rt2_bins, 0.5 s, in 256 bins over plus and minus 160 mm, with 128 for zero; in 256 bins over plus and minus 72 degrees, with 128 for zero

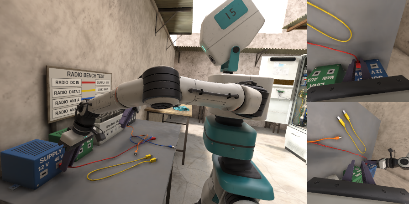R 550 64 158, 14 70 -70, 0 71 71, 26. L 659 317 45, 39 -1 -92, 0 100 -1, 18. Base. Camera 230 774 397, 22 -96 -14, -97 -24 8

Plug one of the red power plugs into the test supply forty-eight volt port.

0 128 128 128 128 128 128 204 128 127 128 128 130 127 255 128 128 128
